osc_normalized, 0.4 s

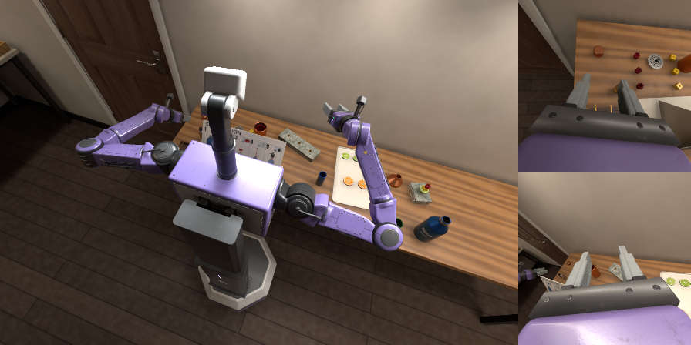R 466 -264 493, 82 47 -34, 43 -88 -19, 50. L 469 458 180, 69 -11 -72, -17 -99 0, 50. Base. Camera -336 -223 1204, 51 15 -85, 33 -94 3

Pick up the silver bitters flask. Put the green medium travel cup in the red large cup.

[0.005, -0.513, -0.299, -0.004, 0.132, -0.407, 0.29, 0.040, -0.250, -0.132, 0.007, 0.001, -0.079, -0.07, 0.000, 0.000, 0.000]
